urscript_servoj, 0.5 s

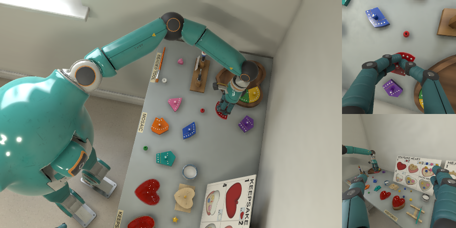R joints 15 60 29 135 112 -51 76, 365 -201 379, 50 86 -7, 86 -51 -1, 126, tips 0 -75 146, 12 74 147, -12 74 147. L joints 76 91 -88 70 -54 80 108, 404 528 77, -10 -30 -95, -50 84 -21, 0, tips 0 8 144, 12 -3 144, -12 -14 147. Torso joints 483. Base. Camera 601 -98 1592, -21 30 -93, 79 61 2
servoj([0.2587, 1.0541, 0.4985, 2.3566, 1.9506, -0.8869, 1.3235]) # right
rq_move(0) # right
set_thumb([0.000, -0.075, 0.146]) # right
set_index([0.012, 0.074, 0.147]) # right
set_middle([-0.012, 0.074, 0.147]) # right
servoj([1.3239, 1.5895, -1.5371, 1.2295, -0.9508, 1.3996, 1.8855]) # left
rq_move(255) # left
set_thumb([0.000, 0.008, 0.144]) # left
set_index([0.012, -0.003, 0.144]) # left
set_middle([-0.012, -0.014, 0.147]) # left
set_torso([0.483])
set_base([0.000, 0.000, 0.0000])

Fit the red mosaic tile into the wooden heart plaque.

servoj([1.3104, 1.5296, -1.5109, 1.0809, -1.1427, 1.5852, 1.1260]) # left
set_thumb([0.000, 0.002, 0.142]) # left
set_index([0.012, -0.002, 0.144]) # left
set_middle([-0.012, -0.006, 0.144]) # left
set_base([0.000, 0.000, 0.0001])
